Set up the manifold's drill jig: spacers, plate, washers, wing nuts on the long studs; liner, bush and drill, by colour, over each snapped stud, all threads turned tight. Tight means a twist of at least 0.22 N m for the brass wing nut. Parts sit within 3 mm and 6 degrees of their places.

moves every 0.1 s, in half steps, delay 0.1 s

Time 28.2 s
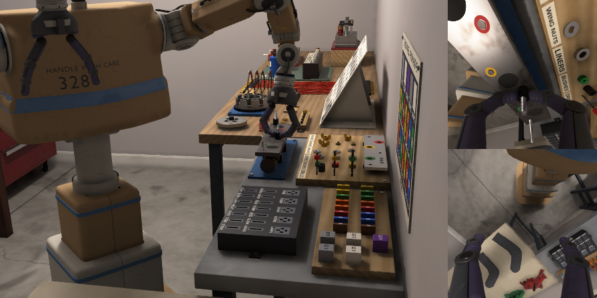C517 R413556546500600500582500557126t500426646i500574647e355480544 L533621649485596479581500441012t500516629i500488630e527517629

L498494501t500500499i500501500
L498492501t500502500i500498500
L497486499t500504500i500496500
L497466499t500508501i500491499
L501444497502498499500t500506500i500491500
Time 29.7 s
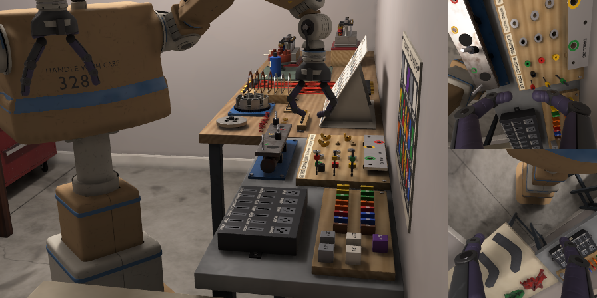C517 R414556546500600500582500557126t500426646i500574647e355480544 L554602621497600495592501461030t500523630i500477630e508505613

L520602472505490497500
L510600486502492496500
L502582496502494496500e519556492
L498558501
L497530502
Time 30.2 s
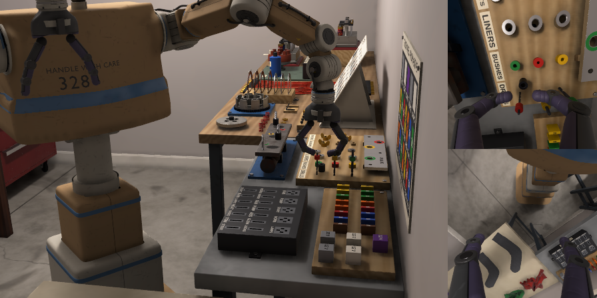C517 R414556546500600500582500557126t500426646i500574647e355480544 L559626615499600500595501469030t500523630i500477630e514523608

hold
hold
L497496499
hold
Le505494507
Le507482514
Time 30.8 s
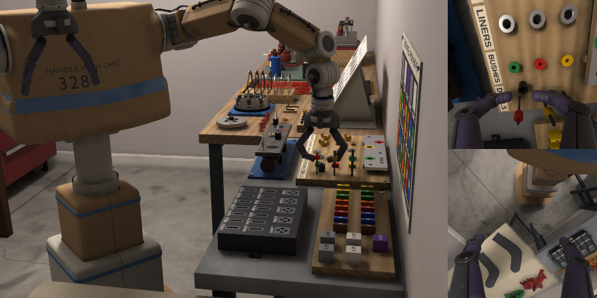C517 R413556546500600500582500557126t500426646i500574647e355480544 L559629615500600499595500469030t500523630i500477630e514525608

L497502502t500495500i500505500
L498522504e513512508
L499532503502500499500e512524504
L498522501t500498500i500505500
Lt500498500
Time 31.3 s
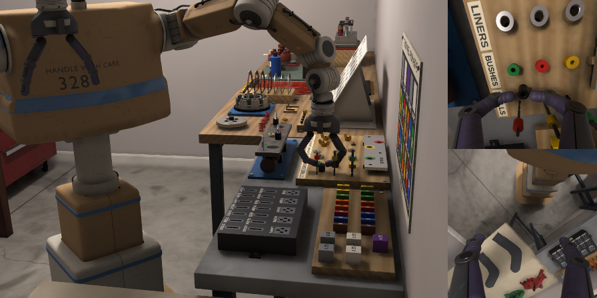C517 R413556546500600500582500557126t500426646i500574647e355480544 L559633615500600500595500469021t500519630i500481630e517525610

Lt500498500i500505500
Lt500497500i500505500
Lt500501500i500501500
L498496501t500498498i500505497
Lt500494496i500509494
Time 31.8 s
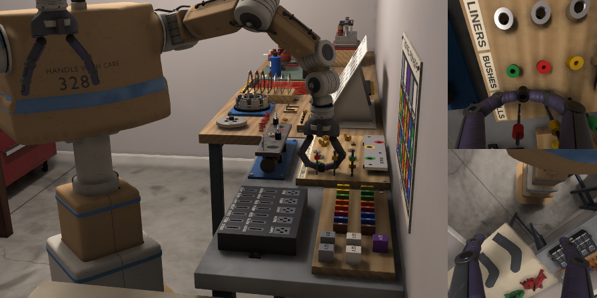C517 R413556546500600500582500557126t500426646i500574647e355480544 L559634615500600500595500469015t500517630i500486631e517526610

L498494501t500493496i500510494
L498490501t500492497i500511495
L492478503
L479460505
L461442510
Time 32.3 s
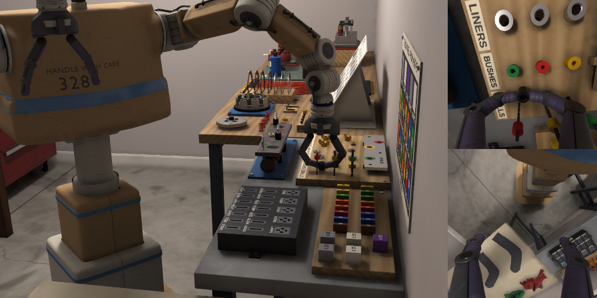C517 R414556546500600500582500557126t500426646i500574647e355480544 L559632615500600500595500469012t500516629i500487630e516525610

L435432518
L413428526
L401432529
L400438530
L401444529e426444495
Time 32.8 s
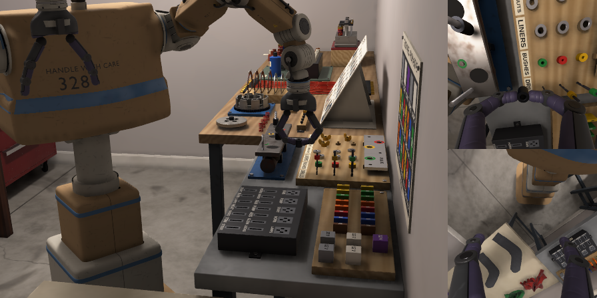C517 R413556546500600500582500557126t500426646i500574647e355480544 L542616620501600500595499469012t500516630i500487630e501510606

L412450527
L428460523
L451472517
L476486507
L492494503
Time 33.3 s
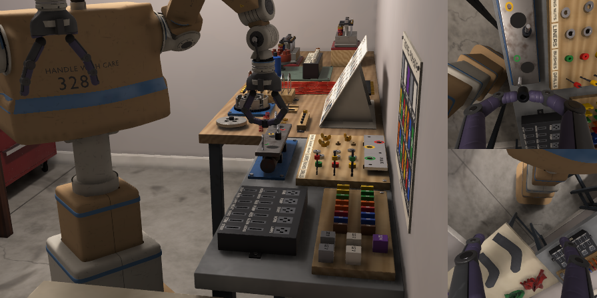C517 R413556546500600500582500557126t500426646i500574647e355480544 L522605627501600500595499469012t500516630i500487630e485499606

hold
hold
hold
hold
hold
hold
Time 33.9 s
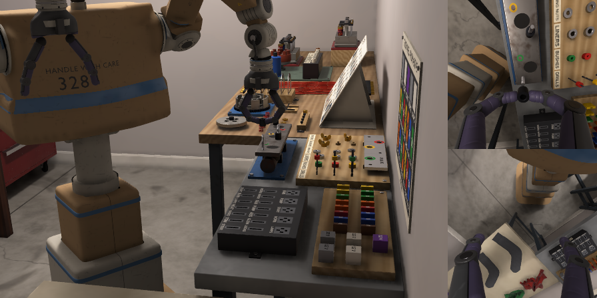C517 R413556546500600500582500557126t500426646i500574647e355480544 L521605627500600500595500469012t500516630i500487630e484498606

L498514501
L498528501
L498526501
L498518501
L497512499
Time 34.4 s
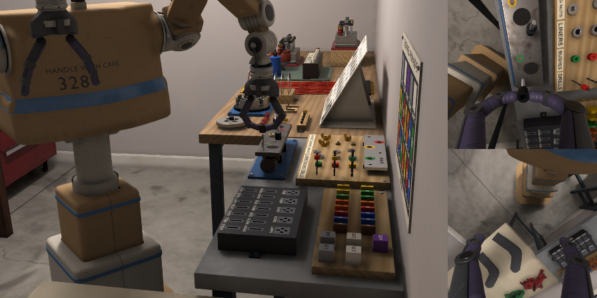C517 R413556546500600500582500557126t500426646i500574647e355480544 L521610627500600500595500469012t500516630i500487630e487501604

L498512501
L498520501
L498532501
L498538501
L498538501
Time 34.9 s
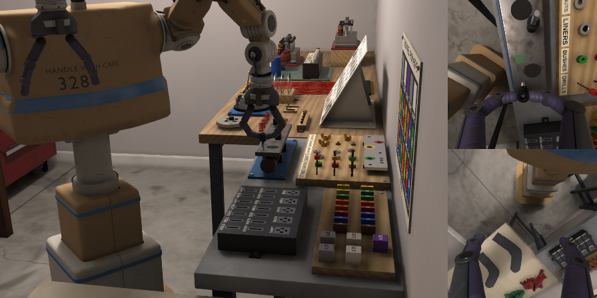C517 R413556546500600500582500557126t500426646i500574647e355480544 L521616627500600500595500469012t500516630i500487630e490506602

L498528501
L497516502
hold
hold
L498498501
